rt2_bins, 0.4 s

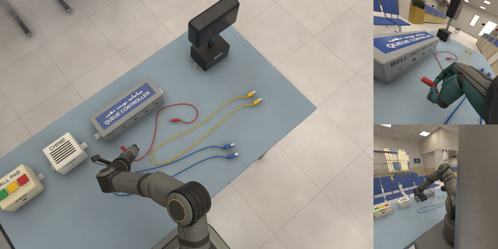R 559 -93 43, 38 3 -92, 5 -100 0, 0, tips 15 29 91, 16 44 92, 6 38 53. Base. Camera 180 -60 1183, 27 -22 -94, -64 -77 0

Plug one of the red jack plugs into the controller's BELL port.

0 152 130 118 128 128 123 255 128 128 128 128 128 128 128 128 128 128 128 128
